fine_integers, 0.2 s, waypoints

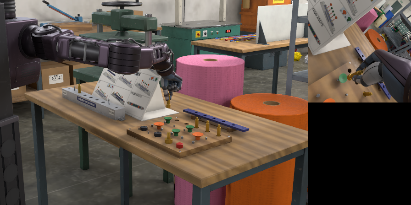R 389 -437 123, -3 0 -100, 100 -5 -3, 1, tips 12 30 105, 13 50 105, 6 37 56, -8 35 50, -18 34 45. Base. Camera -1039 -1154 550, 85 46 -27, 48 -88 0
38870,-43732,12258,-22606,-21538,365,118,1248,2961,10459,1313,4993,10541,572,3684,5564,-837,3467,4999,-1831,3378,4546,0,0,0

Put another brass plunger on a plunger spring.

37107,-38250,12273,-22395,-21416,668,0,1367,3682,10274,1411,4355,10304,563,3674,5619,-841,3475,4976,-1806,3381,4546,-11,-11,-1
